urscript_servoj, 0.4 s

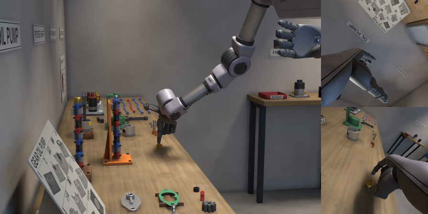R joints 1 28 50 -10 -62 126, 288 -653 40, 15 -9 -98, -51 -86 0, 25, tips 15 19 125, 23 74 126, 5 43 74, -11 40 66, -27 38 60. L joints -50 15 138 -90 -35 3, 294 366 472, 49 86 12, -87 49 6, 96, tips 15 12 123, 26 -105 124, 5 -106 125, -16 -106 122, -40 -102 103. Torso joints 689. Base. Camera 912 1210 504, -31 -94 -16, -95 32 0
servoj([0.0113, 0.4875, 0.8728, -0.1717, -1.0771, 2.2065]) # right
rq_move(189) # right
set_thumb([0.015, 0.019, 0.125]) # right
set_index([0.023, 0.074, 0.126]) # right
set_middle([0.005, 0.043, 0.074]) # right
set_ring([-0.011, 0.040, 0.066]) # right
set_little([-0.027, 0.038, 0.060]) # right
servoj([-0.8751, 0.2627, 2.4111, -1.5783, -0.6139, 0.0479]) # left
rq_move(0) # left
set_thumb([0.015, 0.012, 0.123]) # left
set_index([0.026, -0.105, 0.124]) # left
set_middle([0.005, -0.106, 0.125]) # left
set_ring([-0.016, -0.106, 0.122]) # left
set_little([-0.040, -0.102, 0.103]) # left
set_torso([0.689])
set_base([0.000, 0.000, 0.0000])

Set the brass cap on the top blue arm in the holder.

servoj([0.0972, 0.4549, 0.6751, -0.2373, -0.9584, 2.2322]) # right
rq_move(202) # right
set_thumb([0.015, 0.024, 0.125]) # right
set_index([0.022, 0.070, 0.126]) # right
set_middle([0.005, 0.044, 0.074]) # right
set_base([0.000, 0.000, -0.0001])
